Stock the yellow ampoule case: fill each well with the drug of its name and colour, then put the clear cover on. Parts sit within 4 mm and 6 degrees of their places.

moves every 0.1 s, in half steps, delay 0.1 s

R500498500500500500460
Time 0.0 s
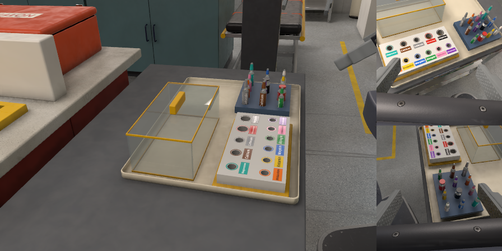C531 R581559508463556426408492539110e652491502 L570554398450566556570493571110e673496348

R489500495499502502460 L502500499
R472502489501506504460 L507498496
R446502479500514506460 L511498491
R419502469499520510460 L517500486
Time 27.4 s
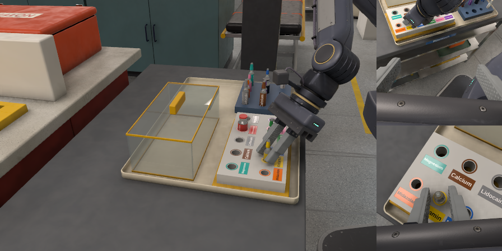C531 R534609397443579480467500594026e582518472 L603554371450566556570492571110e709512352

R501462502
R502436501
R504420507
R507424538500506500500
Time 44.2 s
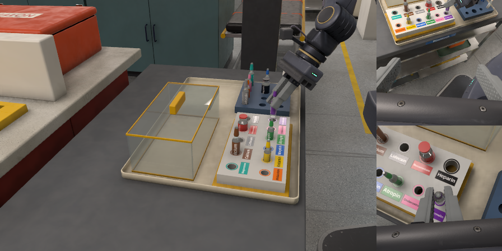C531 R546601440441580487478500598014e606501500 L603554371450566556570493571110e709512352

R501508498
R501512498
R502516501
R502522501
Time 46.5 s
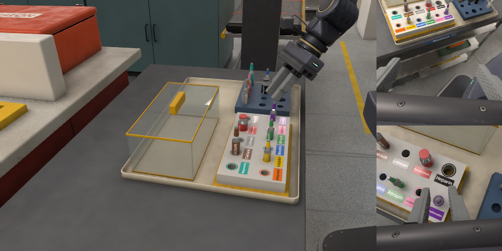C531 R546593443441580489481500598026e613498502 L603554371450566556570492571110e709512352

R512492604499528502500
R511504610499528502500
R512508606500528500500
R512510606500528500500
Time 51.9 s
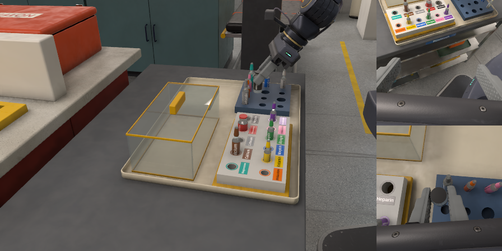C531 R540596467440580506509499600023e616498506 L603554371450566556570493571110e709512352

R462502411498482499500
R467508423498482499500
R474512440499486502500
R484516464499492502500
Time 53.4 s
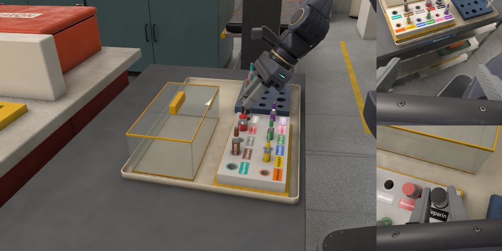C531 R529601443439579495491500600023e599505498 L603554371450566556570493571110e709512352

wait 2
R502502501
R502506501
R502512501
R502516501
R502520501
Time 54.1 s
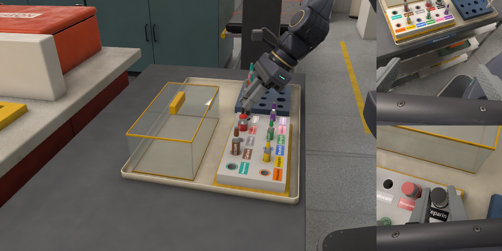C531 R529602443439579495491500600023e598506497 L603554371450566556570493571110e709512352

R501524502
R501522502
R500518500500500500512
R500510500
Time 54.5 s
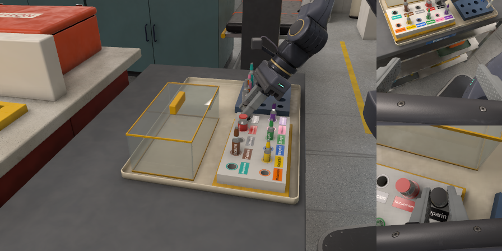C531 R529607443439579495491500600023e595508496 L603554371450566556570493571110e709512352

R502504501
hold
R501500502
hold
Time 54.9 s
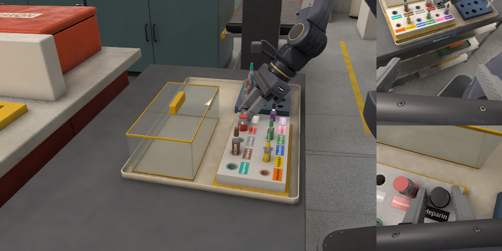C531 R529609443439579495491500600035e594509496 L603554371450566556570493571110e709512352

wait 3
R502480501
R503458503
R507432512500502500500
R514420529500506500500
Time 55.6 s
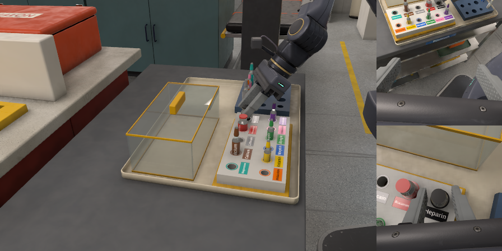C531 R530603444439579495491500600035e599505498 L603554371450566556570492571110e709512352

R527438563500512500500
R539468591500516500491
R545488606500518500500
R547496608500518500500
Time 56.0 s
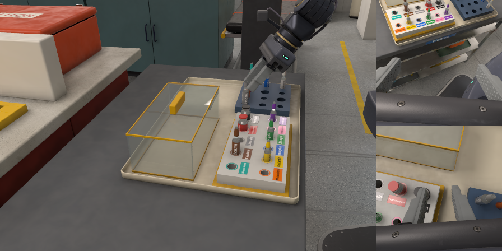C531 R535592456439579499499500600035e612499504 L603554371450566556570492571110e709512352

R547502608500520500500
R547504608500520500500
R547504608500518500500
R544504603500518500500
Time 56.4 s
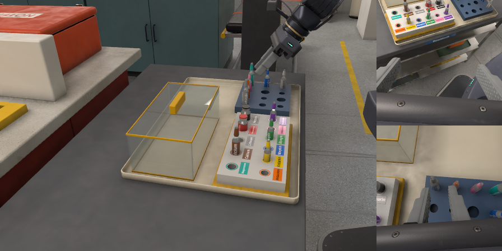C531 R544592479439579508513500599026e629495508 L603554371450566556570492571110e709512352

R539504591500516500500
R532504574500514500500
R524502553500510500500
R514500536502506501500
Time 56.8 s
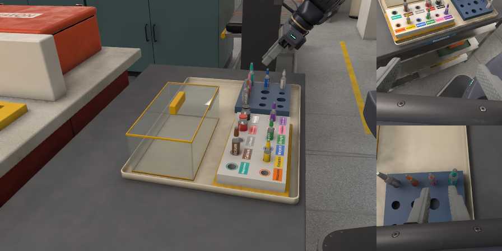C531 R553593499440579514524501597026e642493508 L603554371450566556570493571110e709512352

R507500519
hold
hold
hold
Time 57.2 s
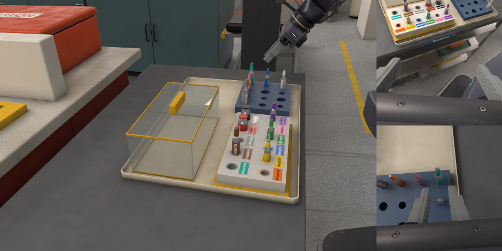C531 R555594504441579517527500596026e644493508 L603554371450566556570493571110e709512352

hold
hold
R499500498
hold
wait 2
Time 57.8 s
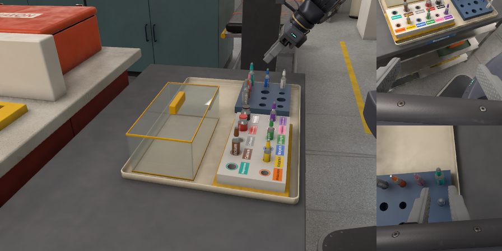C531 R554594503441579517527500596026e644493508 L603554371450566556570493571110e709512352

R501520502500502500500
R501544502
R500566500
R501574498
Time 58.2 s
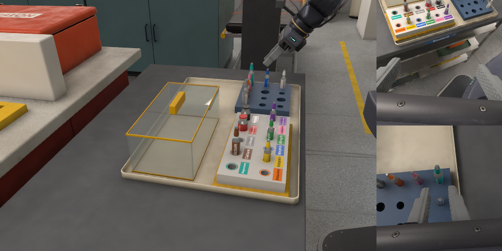C531 R555598504441579517528500596026e639494509 L603554371450566556570493571110e709512352

R501560498
R500538500
R500518500
hold
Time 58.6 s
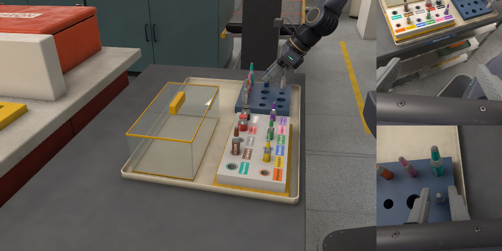C531 R554611503441579517528500596026e625498513 L603554371450566556570493571110e709512352

hold
R502498501500500500485
hold
R502500501
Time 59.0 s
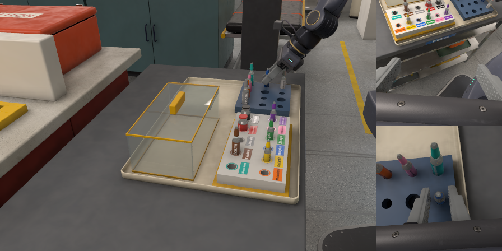C531 R554612503441579517527500596026e624498513 L603554371450566556570493571110e709512352

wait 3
R500500500500500500496
hold
hold
R502482501
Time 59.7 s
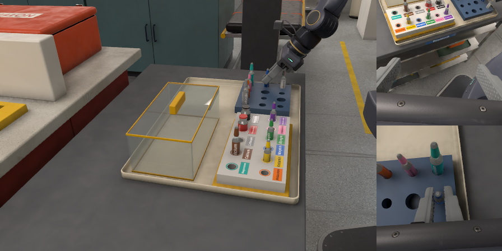C531 R555612503441579517527500596014e624498513 L603554371450566556570493571110e709512352

R502460501
R500434500
R499418498
R496420472500496500500
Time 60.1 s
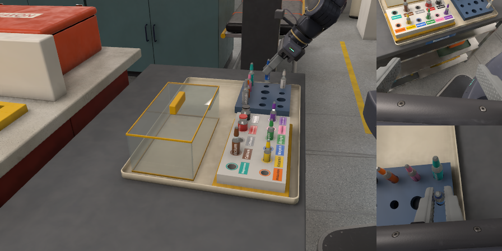C531 R555602503441579517528500596014e633495510 L603554371450566556570493571110e709512352

R489434434498492499500
R482456407501490498500
R481472392501488498500
R479486389500488500500
